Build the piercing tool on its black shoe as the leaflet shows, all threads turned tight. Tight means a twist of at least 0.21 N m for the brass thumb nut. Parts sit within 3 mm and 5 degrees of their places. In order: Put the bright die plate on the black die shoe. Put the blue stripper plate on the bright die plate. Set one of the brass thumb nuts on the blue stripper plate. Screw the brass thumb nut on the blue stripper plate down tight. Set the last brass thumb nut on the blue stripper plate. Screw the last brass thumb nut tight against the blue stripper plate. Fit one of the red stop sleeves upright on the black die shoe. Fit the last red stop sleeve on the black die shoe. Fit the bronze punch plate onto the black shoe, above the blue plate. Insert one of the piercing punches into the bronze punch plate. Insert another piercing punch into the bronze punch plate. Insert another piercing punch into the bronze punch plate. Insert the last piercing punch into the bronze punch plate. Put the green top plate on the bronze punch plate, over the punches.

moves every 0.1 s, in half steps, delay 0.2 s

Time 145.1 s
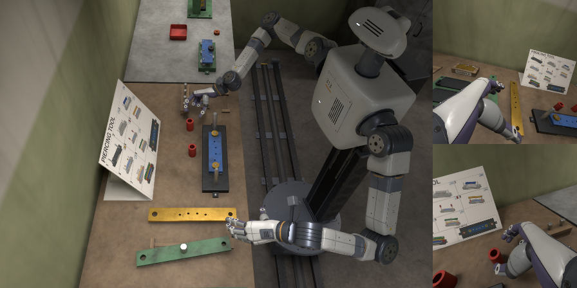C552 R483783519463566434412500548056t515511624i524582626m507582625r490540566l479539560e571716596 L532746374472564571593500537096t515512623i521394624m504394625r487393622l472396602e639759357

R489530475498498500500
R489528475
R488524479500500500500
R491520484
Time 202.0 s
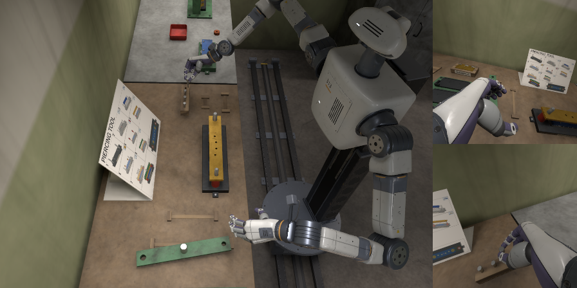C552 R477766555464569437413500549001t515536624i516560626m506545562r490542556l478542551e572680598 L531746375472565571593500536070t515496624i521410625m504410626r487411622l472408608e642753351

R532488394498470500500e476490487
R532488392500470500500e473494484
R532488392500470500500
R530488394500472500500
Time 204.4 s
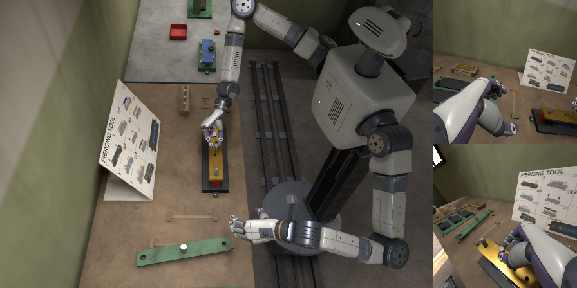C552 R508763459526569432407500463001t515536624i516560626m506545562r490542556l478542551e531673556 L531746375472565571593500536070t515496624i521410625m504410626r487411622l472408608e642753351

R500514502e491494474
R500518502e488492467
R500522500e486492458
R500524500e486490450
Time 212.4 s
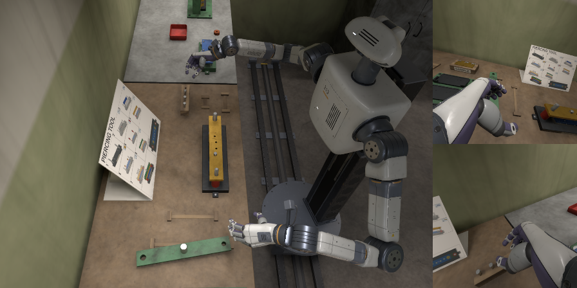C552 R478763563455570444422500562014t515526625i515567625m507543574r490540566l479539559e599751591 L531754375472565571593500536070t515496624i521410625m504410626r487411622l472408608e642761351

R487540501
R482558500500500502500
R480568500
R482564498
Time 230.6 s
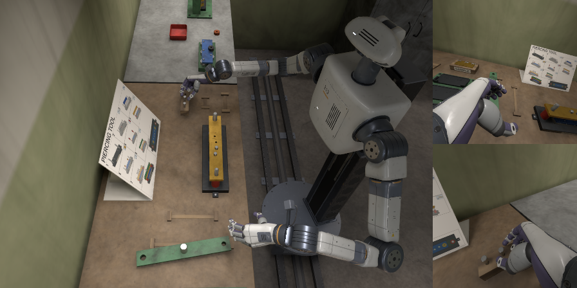C552 R472787550455569444422500562015t515526624i515568625m507543571r490540562l479540557e594762580 L531754375472565571593500536070t515496624i521410625m504410626r487411622l472408608e642761351

R506470509r500500502e502478519
R505476505m500500502r500500502e503482517
R504486503e500490508
Rm500500501e500498502
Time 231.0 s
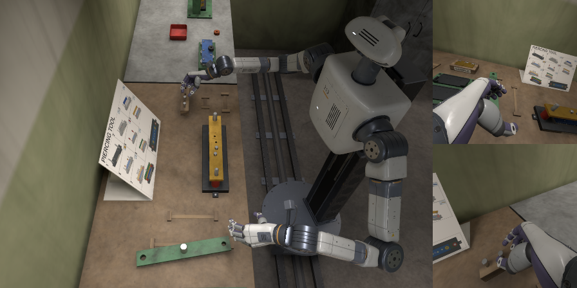C552 R474781551455569444422500562015t515526624i515568625m506543573r490540565l479539560e595760583 L531754375472565571593500536070t515496624i521410625m504410626r487411622l472408608e642761351

hold
hold
R496508499500498500500
R495516497
R493526493
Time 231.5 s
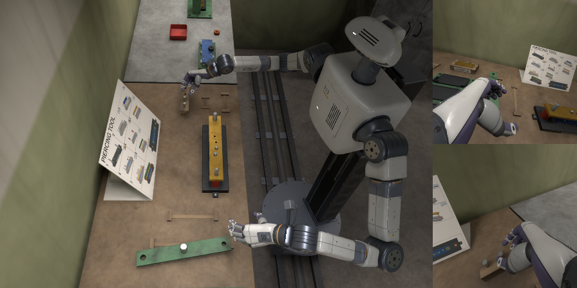C552 R474780552455569444422500562015t515526624i515568625m506543574r490540566l479539560e595758584 L531754375472565571593500536070t515496624i521410625m504410626r487411622l472408608e642761351

R492532490
R493526493
R496516497
hold
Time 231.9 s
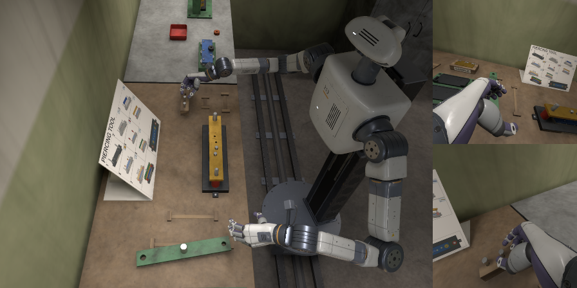C552 R472785550456569443421501562015t515526624i515568625m506543574r490540566l479539560e594760582 L531754375472565571593500536070t515496624i521410625m504410626r487411622l472408608e642761351

R500502500
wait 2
Rt500505500i500495500
hold
Rt500505500i500495500
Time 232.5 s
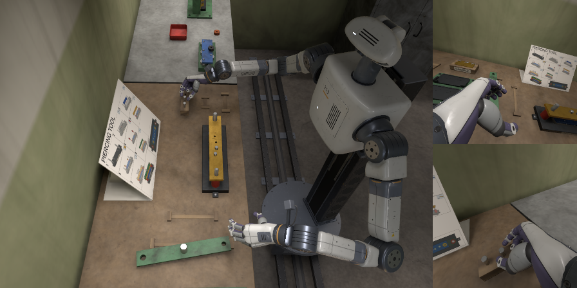C552 R472787550456570443421500562015t515526624i515568625m506543574r490540566l479539560e594761581 L531754375472565571593500536070t515496624i521410625m504410626r487411622l472408608e642761351

Rt500504500i500495500
Rt500504500i500495500
Rt500504500i501495500
Rt500505500i501494500
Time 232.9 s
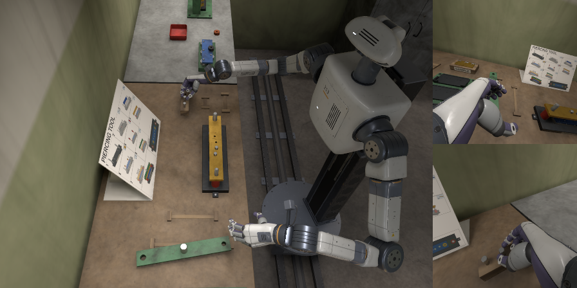C552 R472787550456569443421500562005t515532624i515561626m506543574r490540566l479539560e594761581 L531754375472565571593500536070t515496624i521410625m504410626r487411622l472408608e642761351

Rt500503499i500497499
Rt501507497i501493497m500500498r500501498l500500498
Rt501511496i502489496m500500497r500500497
R500498500i502489496l501500497
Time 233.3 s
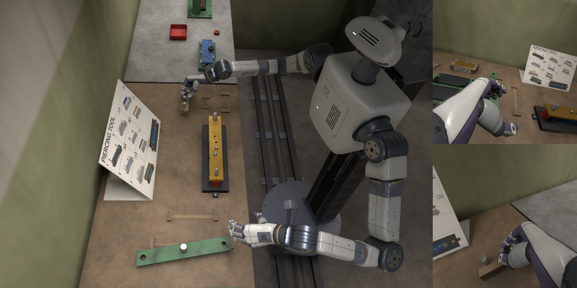C552 R472787550456569443421500562003t515533625i516559626m506543574r490540566l479539560e594761581 L531754375472565571593500536070t515496624i521410625m504410626r487411622l472408608e642761351

R500492500m500500497r500500497
R500486500t501511497m500500497r500500497l501501497
R500486500m500500497r500500497
R500490500m500500497r500500497l500500498
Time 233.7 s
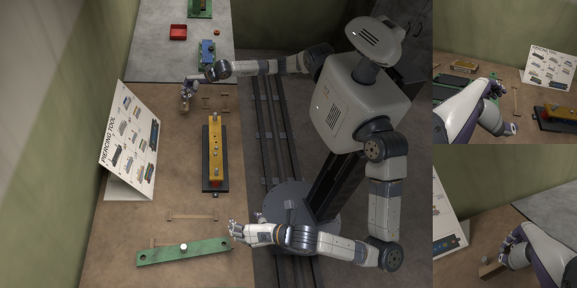C552 R472786550456570443421500562002t515534624i516558625m506544571r490540562l479539557e594761581 L531754375472565571593500536070t515496624i521410625m504410626r487411622l472408608e642761351

Rm500500497r500501497l500500498
R500498500
Rm500500497r500501498l500501498
hold
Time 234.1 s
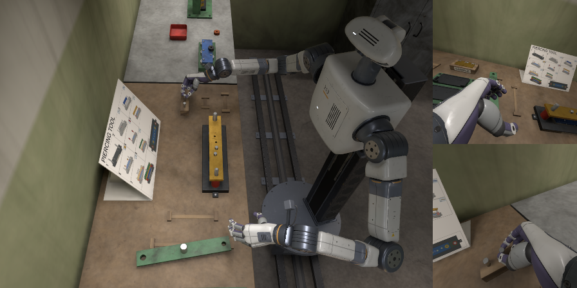C552 R472784550456569443421500562002t515534624i516558625m506544567r490540559l479540554e593760582 L531754375472565571593500536070t515496624i521410625m504410626r487411622l472408608e642761351

R500498500
R500492500m500501498r499501499l500501499
R500482500
R500470500
R501458496r500502499l500500499
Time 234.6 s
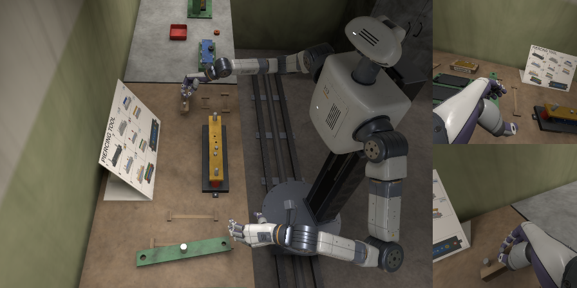C552 R472784550456569443421500562002t515534624i516558625m506544564r490541557l478541552e593760582 L531754375472565571593500536070t515496624i521410625m504410626r487411622l472408608e642761351

R504450491500496500500
R511448476500488500500
R521450459500478500500
R529458441500470500500
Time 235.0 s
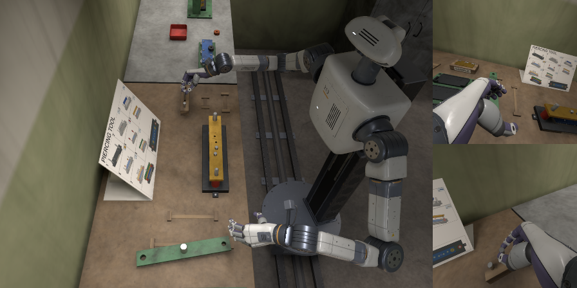C552 R473774548457569442420500560002t515534624i516558625m506545563r490543556l478542551e592756585 L531754375472565571593500536070t515496624i521410625m504410626r487411622l472408608e642761351

R533466427500464500500e494462527
R537478420500462500500e491462525
R537484418500460500500
R538486416500460500500
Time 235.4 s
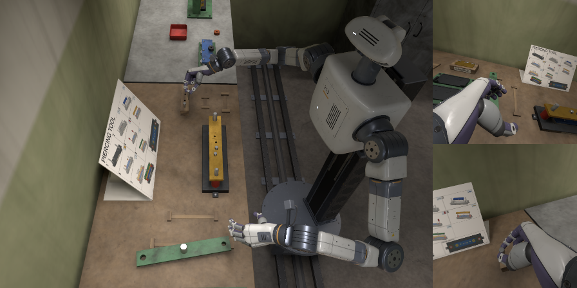C552 R478767537468570436410500545002t515534624i516558625m506545563r490543556l478542551e591751589 L531754375472565571593500536070t515496624i521410625m504410626r487411622l472408608e642761351

R538484416498460500500
R538484416498458500500
R538484416500460500500
R538486416500460500500t502511497
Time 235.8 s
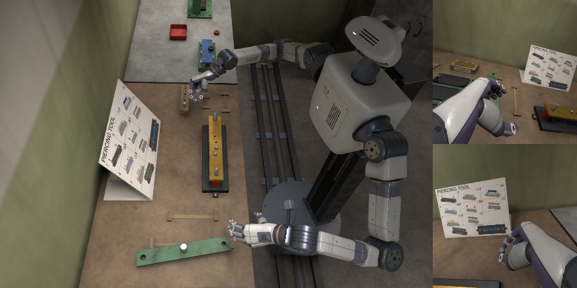C552 R487764519487570429402500518002t515534624i516558625m506545563r490543556l478542551e587745592 L531754375472565571593500536070t515496624i521410625m504410626r487411622l472408608e642761351

R538488416500460500500
R538488416498458500500
R538490416498460500500
R538496414498460500500
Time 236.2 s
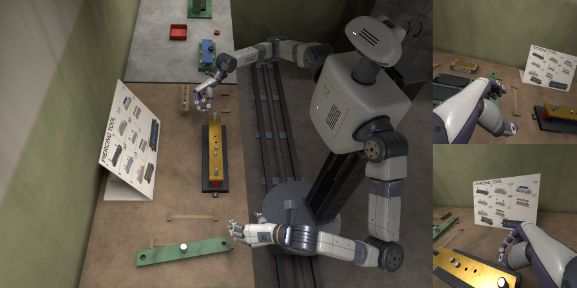C552 R497761500511570429401500485002t516534624i516558625m506545563r490543556l478542551e577743590 L531754375472565571593500536070t515496624i521410625m504410626r487411622l472408608e642761351

R536500416500462500500
R532506425500466500500
R524512444500474500500
R516516464500482500500
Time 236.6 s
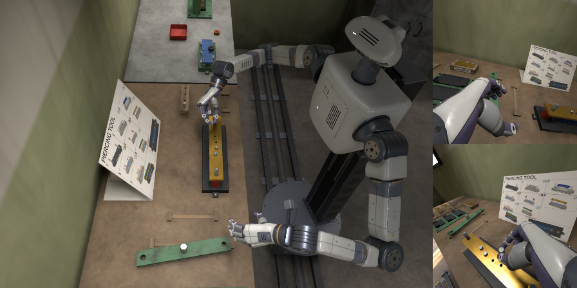C552 R504760484528569434408500461002t516534624i516558625m506545563r490543556l478542551e569748583 L531754375472565571593500536070t515496624i521410625m504410626r487411622l472408608e642761351

R510514482
R503510495
hold
hold
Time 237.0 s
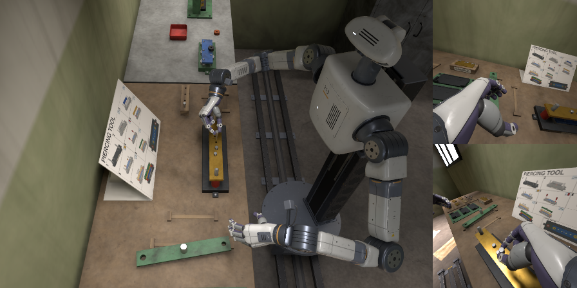C552 R508763476537570439414500448002t516534624i516558625m506545563r490543556l478542551e565752577 L531754375472565571593500536070t515496624i521410625m504410626r487411622l472408608e642761351

hold
R498502500
R498506500500498502500
R498510502
R500514502
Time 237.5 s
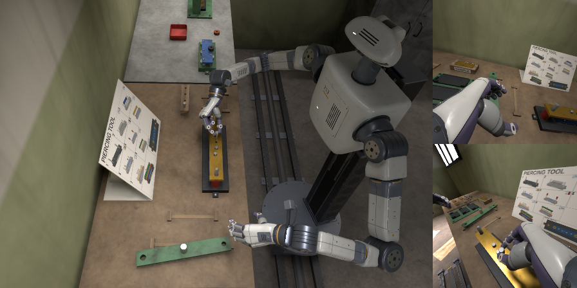C552 R508763475537570439414500448002t516534624i516558625m506545563r490543556l478542551e565752577 L531754375472565571593500536070t515496624i521410625m504410626r487411622l472408608e642761351

R500518500
R500522500
R500528500
R500532500
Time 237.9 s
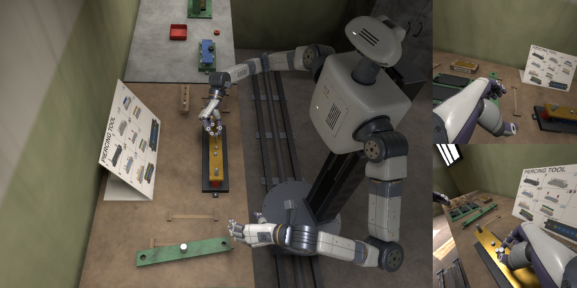C552 R508767476537570439415499448002t516534624i516558625m506545563r490543556l478542551e566753577 L531754375472565571593500536070t515496624i521410625m504410626r487411622l472408608e642761351

R500530500
R500528500
R500522500
R500518500
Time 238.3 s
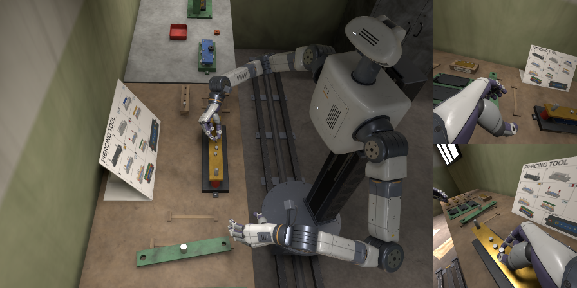C552 R508773476537570439415499448002t516534624i516558625m506545563r490543556l478542551e568755576 L531754375472565571593500536070t515496624i521410625m504410626r487411622l472408608e642761351

R500514500
R500510500
hold
R500504500
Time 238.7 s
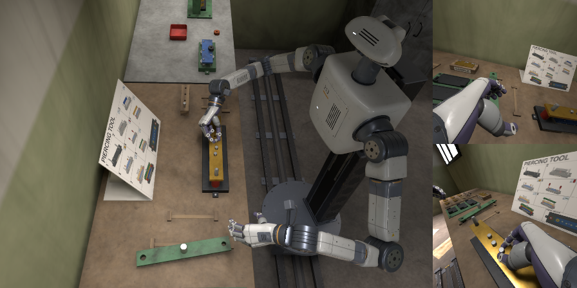C552 R508776476537570439415499448002t517534624i516558625m506545563r490543556l478542551e569756575 L531754375472565571593500536070t515496624i521410625m504410626r487411622l472408608e642761351

hold
hold
Rt500507498i501493498
Rt500502500i500498500
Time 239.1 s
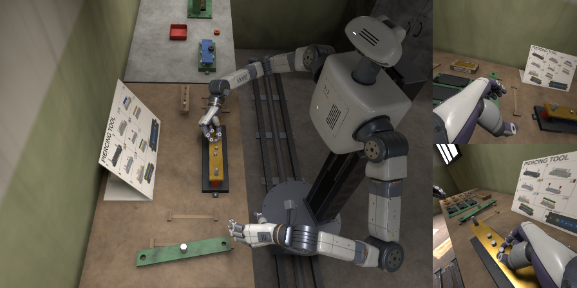C552 R508776476537570439415499448002t517534624i516558625m506545563r490543556l478542551e569756575 L531754375472565571593500536070t515496624i521410625m504410626r487411622l472408608e642761351

Rt500498500i500502500
Rt500496500i500504500
Rt499494500i499507500m500500501r500499501l500500501
Rt498492500i499510500m500498504r500498503l501499504
